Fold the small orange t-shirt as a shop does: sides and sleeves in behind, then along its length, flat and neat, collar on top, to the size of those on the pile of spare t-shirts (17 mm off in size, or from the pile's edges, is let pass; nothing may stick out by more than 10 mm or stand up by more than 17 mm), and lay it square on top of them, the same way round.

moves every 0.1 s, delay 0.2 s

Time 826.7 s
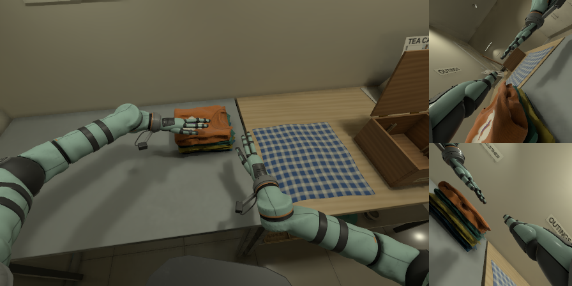C551 R525631334492578562490437577025t546587563i523621581m504629586e599609257 L477632362546588513413548487025t547413562i522379581m504371585e402589294 E508546

L502513499e511516497
L502513499500500499500i500499499e512516497
L501512499500500498500i500499499
L501511499
L501509498501500499500i500498498
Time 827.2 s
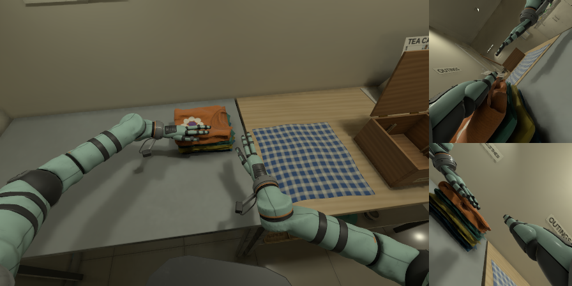C552 R525631334492578562490438577025t546587563i523621581m504629586e599609257 L478640362550586513415551488024t547413562i522380583m504371585e407596292 E508546

L500507498
L501504499
L500502500500500500500
Li501499498
hold
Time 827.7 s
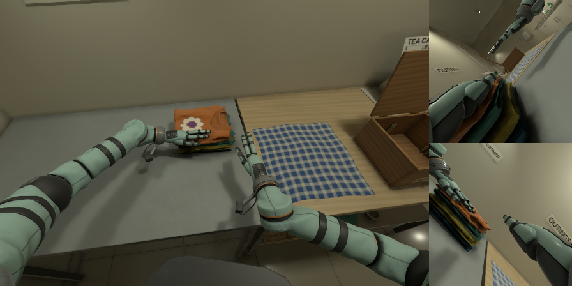C551 R525631334492578562490437577025t546587563i523621581m504629586e599609257 L478644362551585514416553488025t547413562i522379581m504371585e409598292 E508546

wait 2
Li500499497
Li500499497
Li500499496
hold
L501498499i500498495
L501496499i500500499
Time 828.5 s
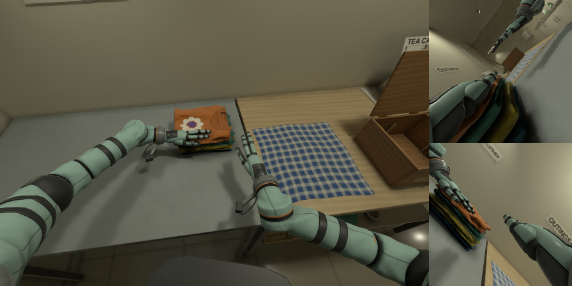C551 R525631334492578562490437577025t546587563i523621581m504629586e599609257 L478645362551585514416553488025t547413562i523379580m504371585e409598292 E508546

L500494499i500502503
L500492499
L500489499500501501500i500502504
L500486498
L499485498500500501500
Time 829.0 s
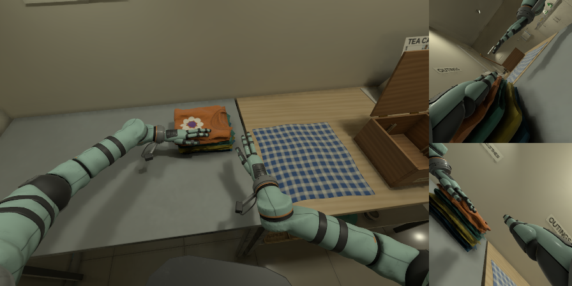C552 R525631334492578562490437577025t546587563i523621581m504629586e599609257 L478642362551585514416552488024t547413562i523380581m504371585e407597292 E508546

L498484499500500501500i500499500
L499484500500500503500
L498484500500500505500
L496483500500499506500i500500499
L494482501500499507500i500499498
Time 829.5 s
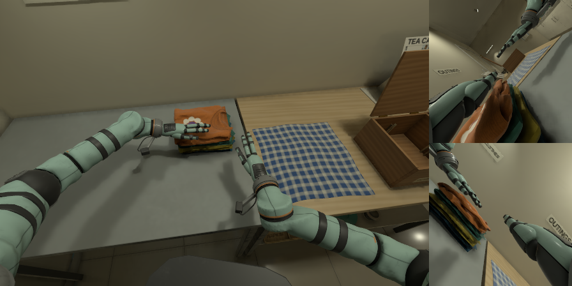C552 R525631334492578562490437577025t546587563i523621581m504629586e599609257 L477635362547587514413549488025t547413562i523379581m504371585e403592293 E508546

L492482503500499507500
L491482504500499507500i500499499
L489481504499499507500
L487481505499499507500
L486481506500499507500i500498498
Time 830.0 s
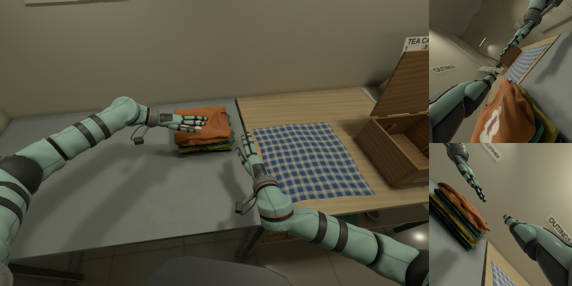C552 R525631334492578562490437577025t546587563i523621581m504629586e599609257 L472626364535593514408537486024t547413562i523380582m504371585e398581296 E508546

L485482506500499507500
L486483505500499507500
L488486504500499505500
L491489503500500504500
L494492502500500503500
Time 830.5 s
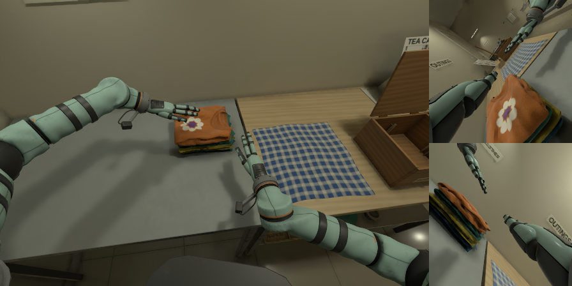C552 R525631334492578562490437577025t546587563i523621581m504629586e599609257 L464617367522596514404525484025t547413562i523379581m504371585e395572297 E508546

L497494501
hold
L500498499
hold
hold
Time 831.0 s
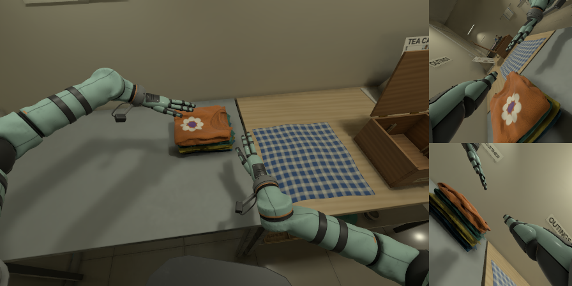C552 R525631334492578562490437577025t546587563i523621581m504629586e599609257 L461615368519597514404522484025t547413562i523379581m504371585e395570298 E508546

Lt503502501i500500501
Lt516516510i498507508m500506506
Lt518540525i497519517m500517513
Lt500564538i496527521m500531518
Lt465578534i497521514m500530513
Lt451564520i498516508m500521508
Lt463537506m500512502
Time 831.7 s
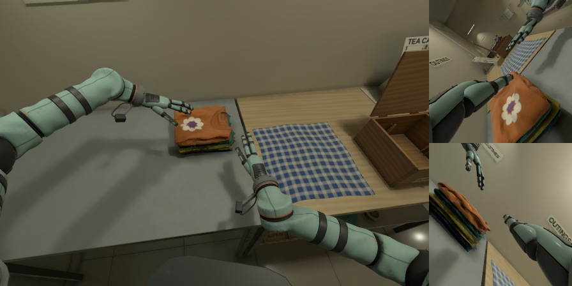C552 R525631334492578562490437577025t546587563i523621581m504629586e599609257 L461615368519597514404522484047t562457591i519400599m504393601e395570298 E508546

Lt482520497m500506501
Lt493509498
Lt494505498
hold
L500498499499498500500
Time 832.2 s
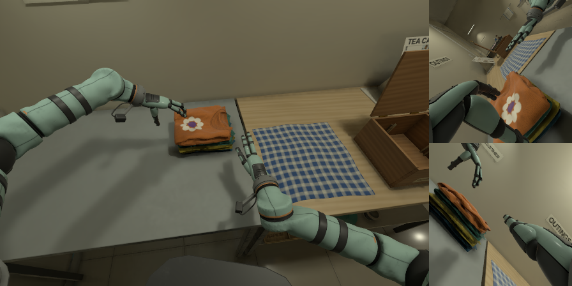C552 R525631334492578562490437577025t546587563i523621581m504629586e599609257 L461615368519597514404522484080t517510604i518410604m504410605e395570298 E508546

L499498499499495501500
L497498500499492501500
L496498500499490501500
L495499500499488501500
L495499500498486501500
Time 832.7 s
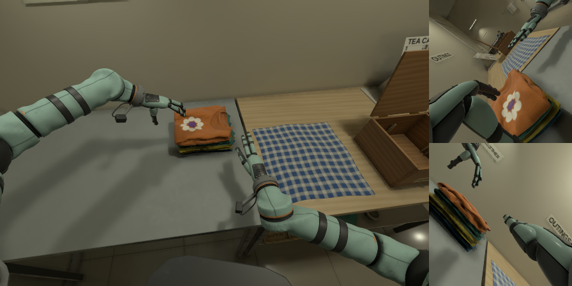C552 R525631334492578562490437577025t546587563i523621581m504629586e599609257 L460615369517598514405520475080t513510603i518410604m504410605e393569297 E508546

L494499501498485501500
R501499499 L495499501498486501500
L496499501498486501500
L496499501499485502500e497486500
L496499501499485502500e498486501
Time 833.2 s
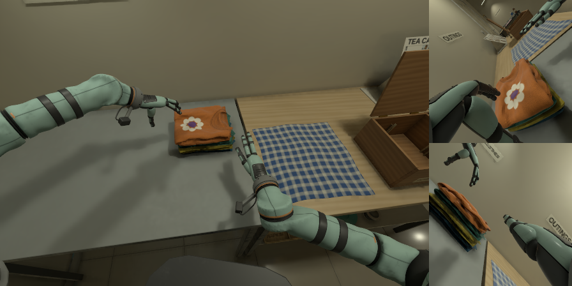C552 R525631334492578562490437577025t546587563i523621581m504629586e599609257 L457615370511598514415517450080t513510603i518410604m504410605e390564295 E508546

L497499500498486501500
L498499500498486501500
L499500501498485502500
L499500501498485502500
L500500501498485501500
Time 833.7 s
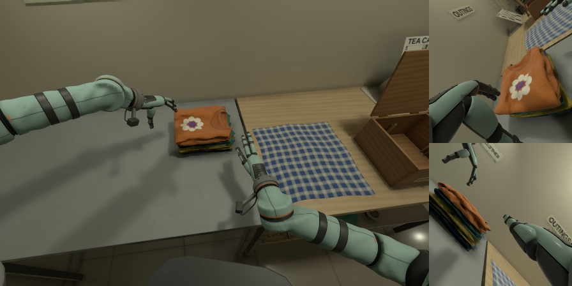C552 R525631334492578562490437577025t546587563i523621581m504629586e599609257 L454616371505599513432513428080t513510603i518410604m504410605e389559295 E508546

L501500502498485500500
L501500502498486500500
L501502502498486500500
L501503502498485500500
L501504501498485500500
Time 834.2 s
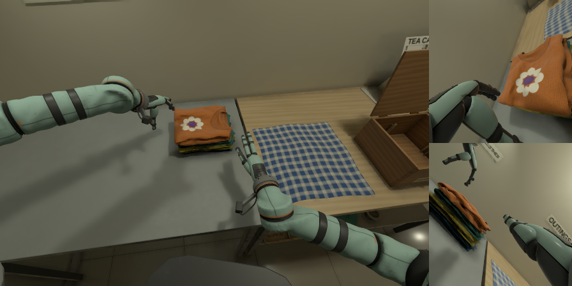C552 R525631334492578562490437577025t546587563i523621581m504629586e599609257 L454617372500600509454509412080t513510603i518410604m504410605e391560297 E508546

L500504501498486500500
L501505502498486499500
L501505502498486499500
L501506501498486500500
L501506501498486500500
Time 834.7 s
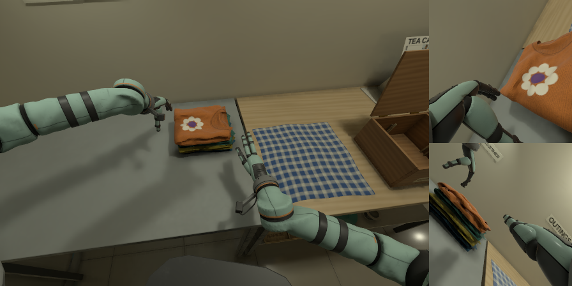C552 R525631334492578562490437577025t546587563i523621581m504629586e599609257 L454621374500600505481505402080t513510603i518410604m504410605e395564300 E508546

L501506501497486500500
L501506500498486500500
L501506500499489500500
L502507500499492500500
L502507499500494500500
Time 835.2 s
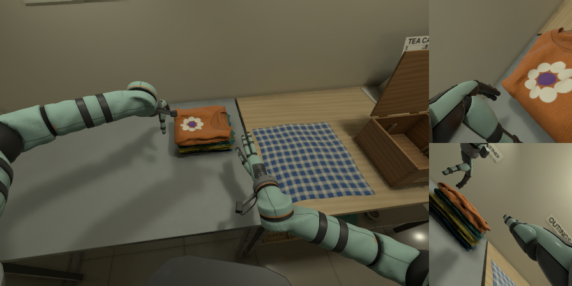C552 R525631334492578562490437577025t546587563i523621581m504629586e599609257 L454625374500600500507500400080t513510603i518410604m504410605e400567303 E508546

L503507499500496500500
L503506499500498500500
L503504499500498500500
L502502499
L501501499500499501500
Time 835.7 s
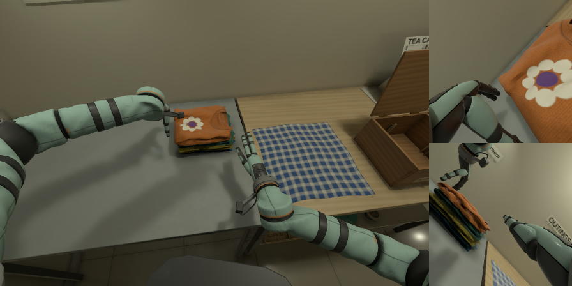C552 R525631334492578562490437577025t546587563i523621581m504629586e599609257 L456629375500600499516499401080t513510603i518410604m504410605e403570304 E508546

hold
hold
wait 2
L501499499
L502499499
L503498499
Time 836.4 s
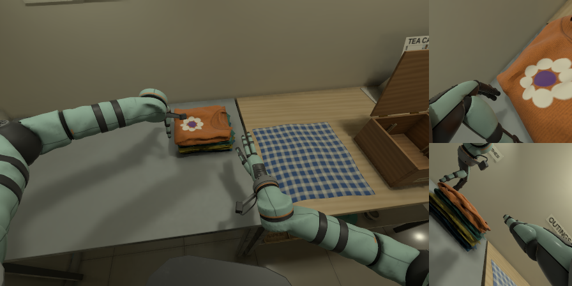C552 R525631334492578562490437577025t546587563i523621581m504629586e599609257 L456630375499600499517499401080t513510603i518410604m504410605e404570305 E508546

L504498499501500499500
L505498500
L505498500e505498503
L504498499
L504498499
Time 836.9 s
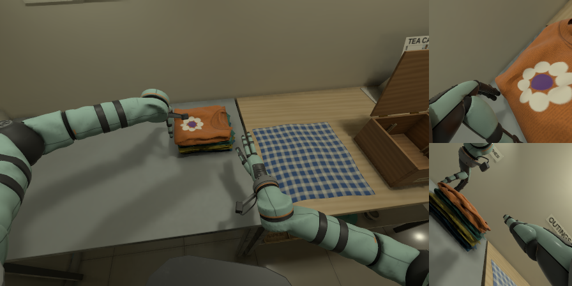C552 R525631334492578562490437577025t546587563i523621581m504629586e599609257 L458631375500600500517500401080t513510603i518410604m504410605e405571305 E508546

L504498500
L504498500
L504499499
L503499499
L502498499
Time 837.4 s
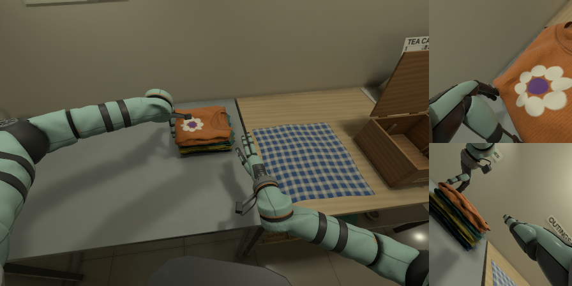C551 R525631334492578562490437577025t546587563i523621581m504629586e599609257 L460631375500600500517500401080t513510603i518410604m504410605e407571306 E508546

L502498499
L502498499
hold
hold
hold
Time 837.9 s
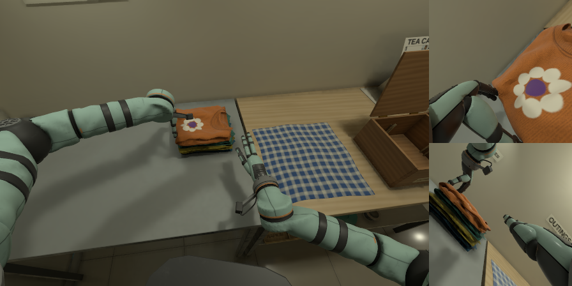C551 R525631334492578562490437577025t546587563i523621581m504629586e599609257 L461631375500600500517500401080t513510603i518410604m504410605e407571306 E508546

L499498499
L498498499
L497498499
L496498498
L494498498
L492497498
L492496498501501500500
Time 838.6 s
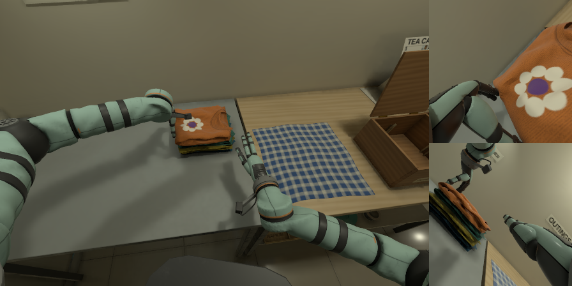C551 R525631334492578562490437577025t546587563i523621581m504629586e599609257 L459630375500600500517500401080t513510603i518410604m504410605e405571306 E508546

L492494497500502500500
L492490496500503501500
L491485495500503500500
L491482493500503500500
L492481493500504500500
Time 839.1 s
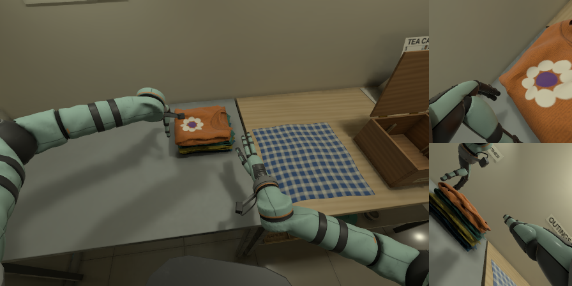C551 R525631334492578562490437577025t546587563i523621581m504629586e599609257 L455628374500600501514501401080t513510603i518410604m504410605e400568303 E508546

L492482493500504500500
L491483492500503500500
L491485491500504500500
L491486491500505500500
L491486491499505500500
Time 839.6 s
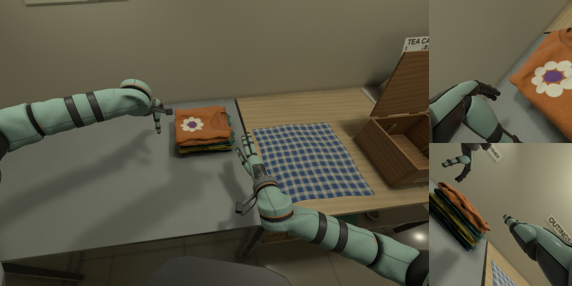C551 R525631334492578562490437577025t546587563i523621581m504629586e599609257 L450619371500600501507501400080t513510603i518410604m504410605e393562299 E508546

L492486490499505500500
L492487489500505500500
L492489489500505500500
L494491490500504500500
L496492492500503500500
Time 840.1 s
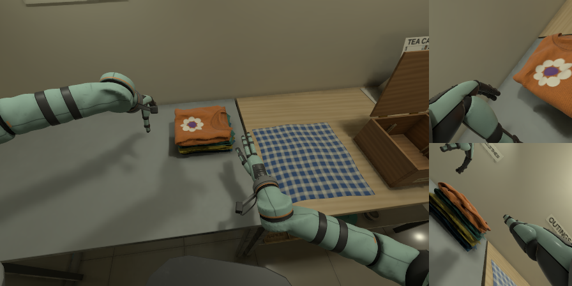C551 R525631334492578562490437577025t546587563i523621581m504629586e599609257 L445612366500600501497501400080t513510603i518410604m504410605e387556293 E508546

L497494494
L498495496499501500500
hold
L500498499500501500500
hold
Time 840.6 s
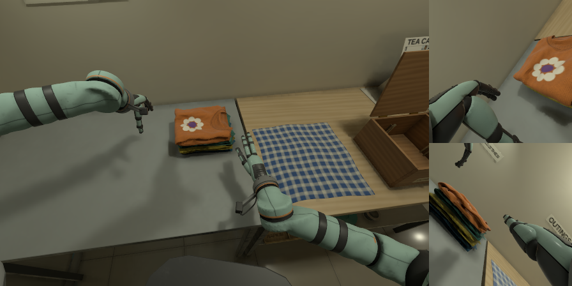C551 R525631334492578562490437577025t546587563i523621581m504629586e599609257 L443609363500600500493500400080t513510603i518410604m504410605e385554291 E508546

hold
hold
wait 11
R501496498
R502493497498500500500
R503490495496500500500
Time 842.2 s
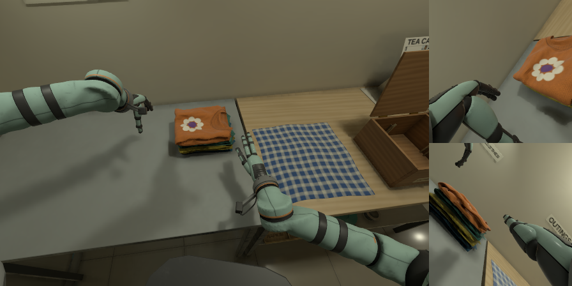C551 R525631334492578562490437577025t546587563i523621581m504629586e599609257 L443609363500600500492500400080t513510603i518410604m504410605e384554291 E508546

R504487494495499500500
R505484494493500500500
R505482493492500499500
R506481492492500499500e506492507
R506481492493500499500e505492508
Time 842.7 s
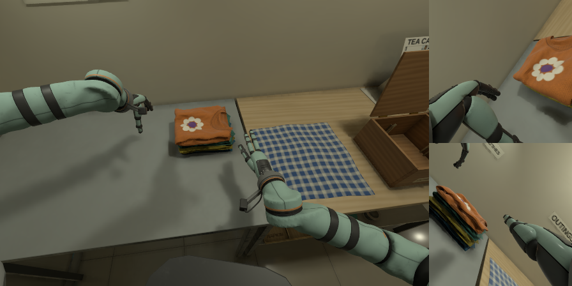C551 R527624331493585553489447584025t546587563i523621581m504629586e602607258 L443609363500600500492500400080t513510603i518410604m504410605e384554291 E508546

R505482492493500499500
R505483493493500499500
R504485494494500499500
R504488495495500499500
R503491496496500500500
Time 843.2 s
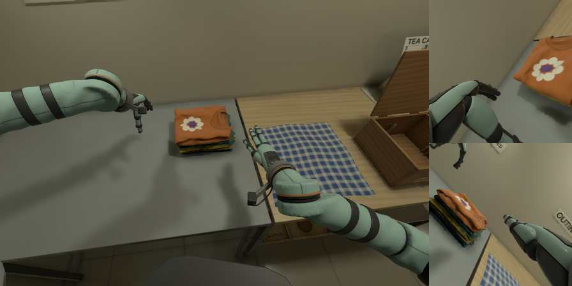C552 R530615327494591541488458590025t546587563i523621581m504629586e603604261 L443609363500600500492500400080t513510603i518410604m504410605e384554291 E508546

R502493498498500500500
hold
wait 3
Rt508495503i499497504m500498502
Rt519475515i498488512m500491508
Rt514450531i496479518m500479515
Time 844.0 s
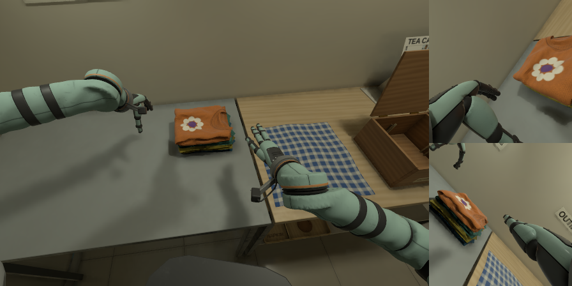C552 R531613326494592538487462592025t547587563i523621582m504629586e603603262 L443609363500600500492500400080t513510603i518410604m504410605e384554291 E508546

Rt488429538i496473518m500467516
Rt456424529i497479513m500472512
Rt452444514
Rt469468501m499491501
Rt488486497
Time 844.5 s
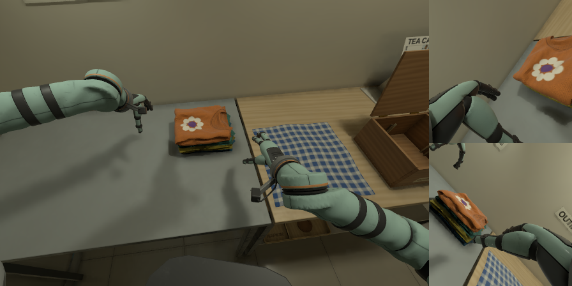C552 R531613326494592538487462592071t538511605i518593603m504596604e603603262 L443609363500600500492500400080t513510603i518410604m504410605e384554291 E508546

Rt493495498
hold
hold
hold
hold
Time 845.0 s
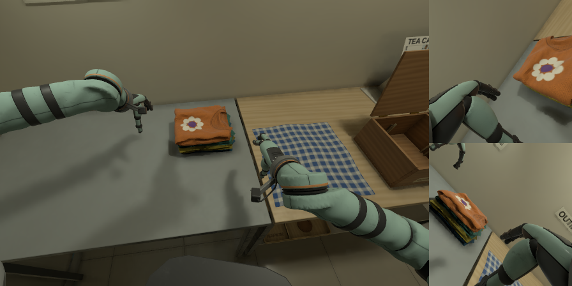C552 R531613326494592538487462592081t514490603i518588605m503589605e603603262 L443609363500600500492500400080t513510603i518410604m504410605e384554291 E508546

hold
hold
hold
hold
hold
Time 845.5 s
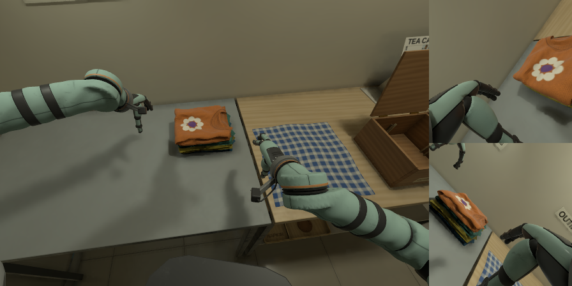C552 R531613326494592538487462592081t513490603i518588605m503589605e603603262 L443609363500600500492500400080t513510603i518410604m504410605e384554291 E508546

hold
hold
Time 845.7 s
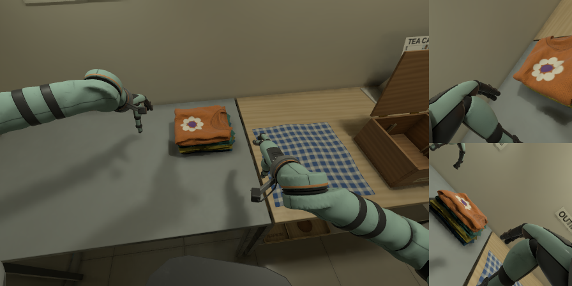C552 R531613326494592538487462592081t513490603i518588605m503589605e603603262 L443609363500600500492500400080t513510603i518410604m504410605e384554291 E508546

hold
hold
hold
hold
hold
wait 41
done
